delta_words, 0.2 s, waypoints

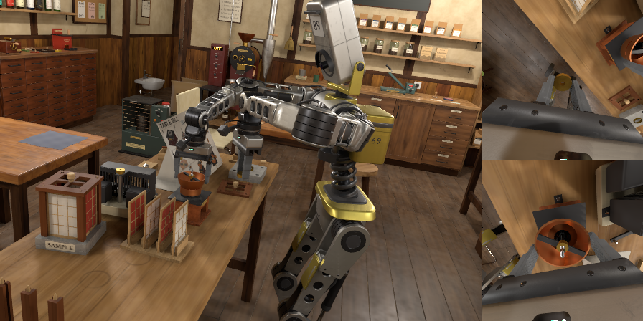R -110 518 1266, 0 100 0, -98 0 19, 95. L 53 420 1109, 0 100 0, -36 0 93, 32. Base. Camera 663, 4 33 94, 99 -11 0

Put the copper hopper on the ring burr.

R down 2 cw 4 open 15 L right 0 close 10 B500500500
